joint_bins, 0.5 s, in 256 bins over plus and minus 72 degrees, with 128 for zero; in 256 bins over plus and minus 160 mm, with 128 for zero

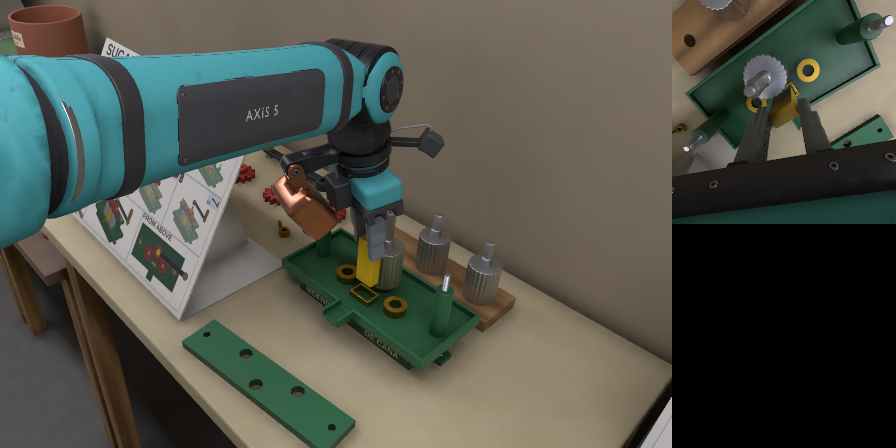R joints -19 -16 117 -5 71 -147, 504 132 138, 15 -3 -99, -22 -97 0, 30. Base. Camera 88 -318 591, 51 64 -57, 80 -60 4

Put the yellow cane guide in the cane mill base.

128 128 129 128 127 128 0 128 128 128
